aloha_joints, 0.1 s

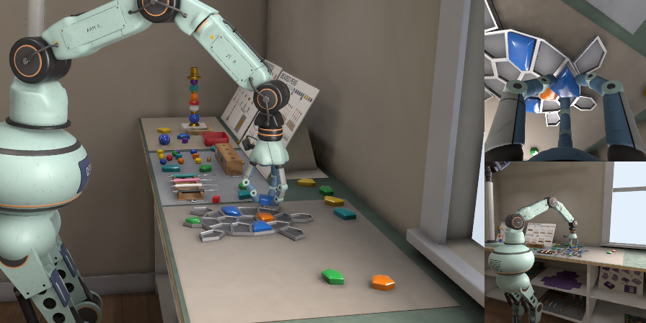R joints 24 55 74 3 47 -27, 548 -252 849, -1 1 -100, 100 1 -1, 37, tips 0 -26 146, 23 13 146, -23 13 146. Torso joints 308. Base. Camera 278 -1790 1362, 13 96 -26, 99 -13 2
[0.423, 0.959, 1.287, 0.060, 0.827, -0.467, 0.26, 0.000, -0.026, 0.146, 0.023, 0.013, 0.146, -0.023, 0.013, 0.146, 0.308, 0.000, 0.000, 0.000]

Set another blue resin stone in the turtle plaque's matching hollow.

[0.424, 0.977, 1.276, 0.052, 0.815, -0.460, 0.15, 0.000, -0.020, 0.144, 0.016, 0.009, 0.143, -0.016, 0.009, 0.143, 0.308, 0.000, 0.000, 0.000]
